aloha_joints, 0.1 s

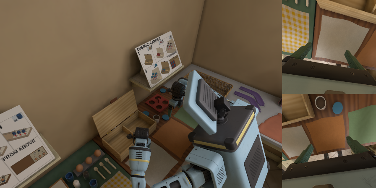R joints 125 16 -64 104 -80 115 -90, 430 -41 224, 0 0 -100, 0 -100 0, 110. L joints 96 67 -42 125 96 -115 55, 401 342 149, 0 0 -100, 0 -100 0, 110. Torso joints 336. Base. Camera 14 785 1141, 51 -57 -65, -74 -67 0
[1.672, 1.175, -0.728, 2.182, 1.672, -2.010, 0.957, 1.00, 2.175, 0.278, -1.118, 1.808, -1.405, 2.010, -1.564, 1.00, 0.336, 0.000, 0.000, 0.000]

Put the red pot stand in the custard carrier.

[1.672, 1.175, -0.728, 2.182, 1.672, -2.010, 0.957, 1.00, 2.175, 0.278, -1.118, 1.808, -1.405, 2.010, -1.564, 1.00, 0.336, 0.000, 0.000, 0.000]
